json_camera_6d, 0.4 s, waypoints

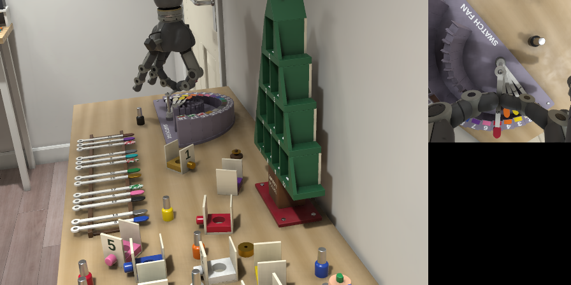R -94 -137 1376, 7 91 41, -83 -18 52, 1, tips 0 -14 158, 30 108 170, 0 11 160, -30 108 170. Camera 513, -6 -91 -41
{"arm": {"position": [-0.094, -0.137, 1.376], "rotation": [-0.550, 0.376, -0.746, -0.833, -0.177, 0.524], "gripper": 0.001, "thumb": [0.000, -0.014, 0.158], "index": [0.030, 0.108, 0.170], "middle": [0.000, 0.011, 0.160], "ring": [-0.030, 0.108, 0.170]}}

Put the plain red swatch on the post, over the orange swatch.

{"arm": {"position": [-0.094, -0.135, 1.378], "rotation": [-0.550, 0.376, -0.746, -0.833, -0.178, 0.524], "gripper": 0.000, "thumb": [0.000, -0.012, 0.156], "index": [0.030, 0.108, 0.170], "middle": [0.000, 0.007, 0.158], "ring": [-0.030, 0.108, 0.170]}}
